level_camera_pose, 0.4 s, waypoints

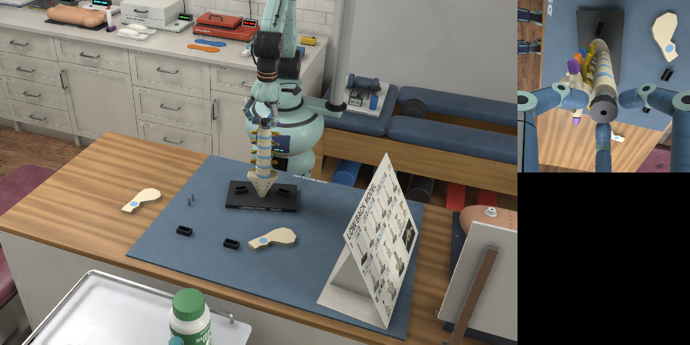R 45 742 1339, 1 100 0, -55 0 -84, 36, tips 0 -26 132, 23 13 132, -23 13 132. Base. Camera 1054, 2 57 82, 100 -3 0
R511685585501600500445500416036t500500500i500500500m500500500 B500500500

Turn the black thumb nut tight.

R511685585501600499530499405036t500501500i500499500
